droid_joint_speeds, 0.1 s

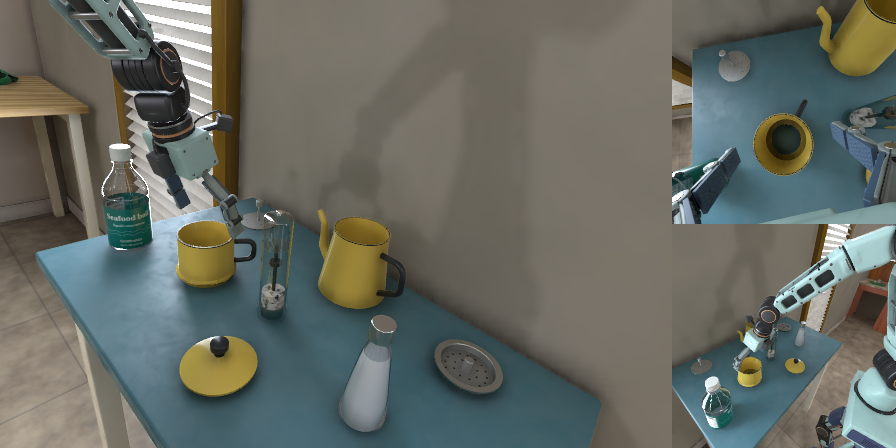R joints -25 19 -10 115 -8 28 26, 530 116 124, 34 -2 -94, -6 -100 1, 138. Torso joints 420. Base. Camera 97 -380 468, 79 42 -45, 53 -84 14

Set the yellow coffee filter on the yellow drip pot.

[0.01, 0.03, 0.01, -0.03, 0.01, 0.00, -0.01, 0.00, 0.000, 0.000, 0.000, 0.00]
